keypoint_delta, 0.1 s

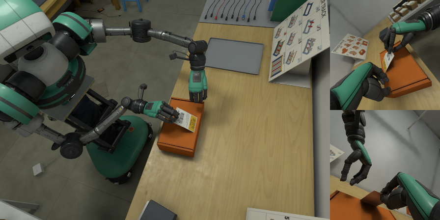R -65 741 415, 81 54 -25, 47 -84 -29, 0, tips 15 39 124, 21 48 125, 4 52 125, -13 47 121, -28 49 110. L 18 753 509, -1 100 0, 11 0 99, 13, tips 15 -33 125, 21 -61 126, 4 -61 125, -13 -61 122, -28 -63 109. Base. Camera 889, -13 85 51, 99 15 0

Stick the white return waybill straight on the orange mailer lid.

R489515503501501500501501500t504513495i499495498m500498499r501499500l500500500 L497500489500501496501501505t500500500i500500500m500500501r500500500 B500500500
